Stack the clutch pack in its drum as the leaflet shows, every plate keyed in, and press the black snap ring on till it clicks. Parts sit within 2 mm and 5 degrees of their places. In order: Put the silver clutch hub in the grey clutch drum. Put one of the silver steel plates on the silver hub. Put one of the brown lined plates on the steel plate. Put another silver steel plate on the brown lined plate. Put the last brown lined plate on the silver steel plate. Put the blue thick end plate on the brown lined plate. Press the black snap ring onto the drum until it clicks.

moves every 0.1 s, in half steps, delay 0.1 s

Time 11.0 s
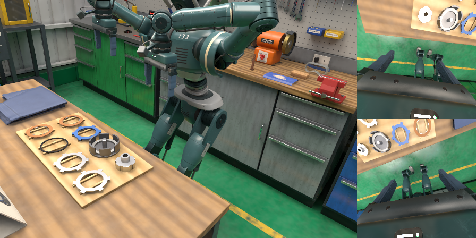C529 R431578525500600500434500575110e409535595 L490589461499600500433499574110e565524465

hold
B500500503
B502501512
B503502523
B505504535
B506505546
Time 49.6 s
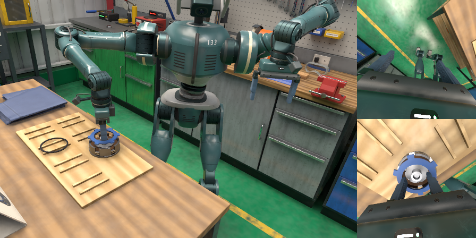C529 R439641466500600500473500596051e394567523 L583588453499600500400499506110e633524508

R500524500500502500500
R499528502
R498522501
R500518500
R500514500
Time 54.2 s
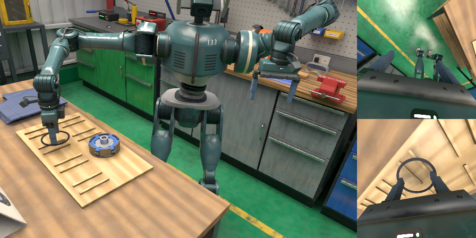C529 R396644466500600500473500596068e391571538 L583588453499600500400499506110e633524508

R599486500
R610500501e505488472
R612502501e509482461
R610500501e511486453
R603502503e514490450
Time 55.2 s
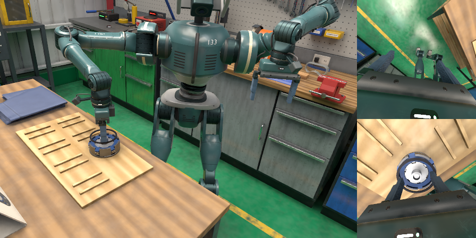C529 R439641466500600500473500596068e394567523 L583589453499600500400499506110e633524508

R500500500
hold
R500502500
R500510500
R500520500
R500524500
R500520500
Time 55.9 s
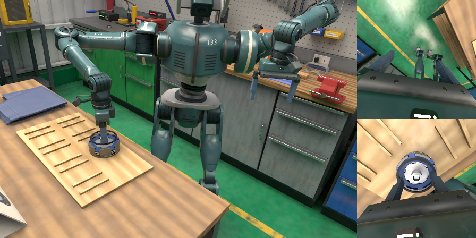C529 R439643466500600500473500596068e395567522 L583588453499600500400499506110e633524508

R500514500
R500512500
R500508500
hold
hold
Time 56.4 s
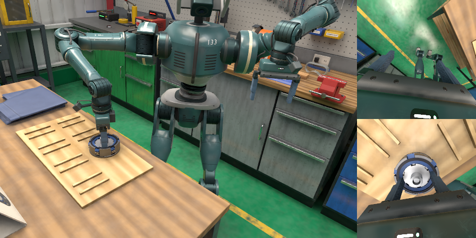C529 R439647466500600500473500596068e395568521 L583589453499600500400499506110e633524508

R500502500500500500508
R500506500
R500510500
R500514500
R500518500
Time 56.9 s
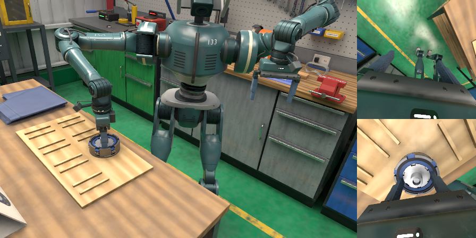C529 R439647466500600500473500596069e395568521 L583588453499600500400499506110e633524508

R500522500
R500524500
R500524500
hold
R500522500
R500516500
R500508500
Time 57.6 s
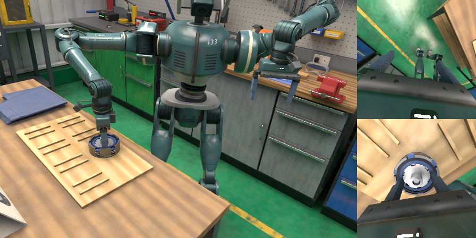C529 R439648466500600500473500596069e395569521 L583589453499600500400499506110e633524508

R500502500
R500498500
R500496500
hold
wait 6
R500496500500500500489
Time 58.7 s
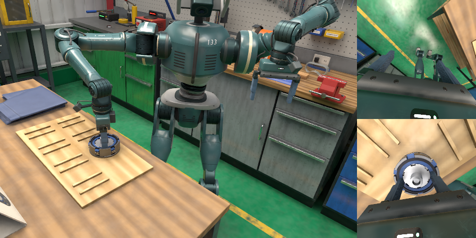C529 R439648466500600500473500596069e395569521 L583588453499600500400499506110e633524508

hold
hold
hold
hold
R500486500
R500462500
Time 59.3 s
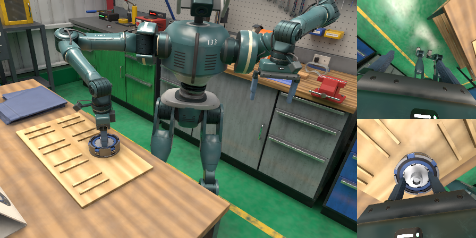C529 R439647466500600500473500596058e395569521 L583589453499600500400499506110e633524508

R493432502
R484410506
R468404512
R447412519
R440430521
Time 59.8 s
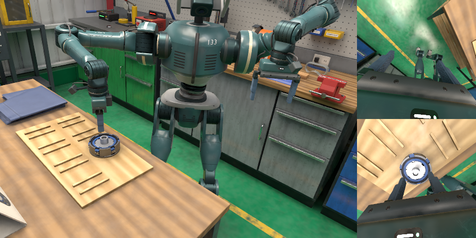C529 R436629468500600499473501596058e393566528 L583589453499600500400499506110e633524508

R449452519
R468472512
hold
hold
hold
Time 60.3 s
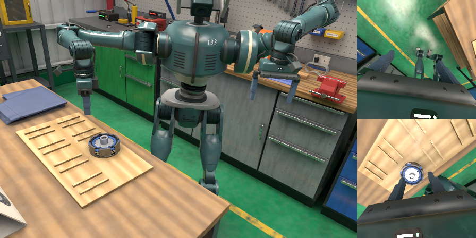C529 R425617471500600499473501596058e391567538 L583588453499600500400499506110e633524508

hold
hold
hold
hold
hold
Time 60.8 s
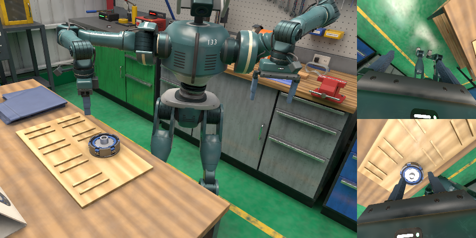C529 R425617471500600500473500596058e391567537 L583588453499600500400499506110e633524508

hold
hold
hold
hold
hold
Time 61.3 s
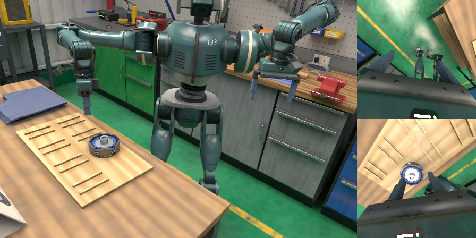C529 R425617471500600500473500596058e391567537 L583588453499600500400499506110e633524508

done
